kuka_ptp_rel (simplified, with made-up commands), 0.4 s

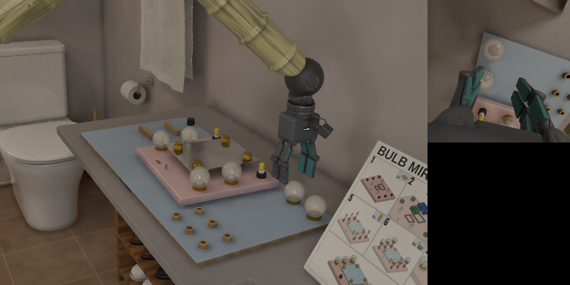R joints 133 25 -17 79 -4 -50 73, 781 -621 115, 0 1 -100, -99 17 0, 66. Torso joints 568. Camera -125 -1363 652, 61 70 -38, 76 -65 4

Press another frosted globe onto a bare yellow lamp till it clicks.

PTP_REL {A1 -4.08, A2 3.33, A3 0.53, A4 -8.49, A5 -0.06, A6 -3.87, A7 -2.68}
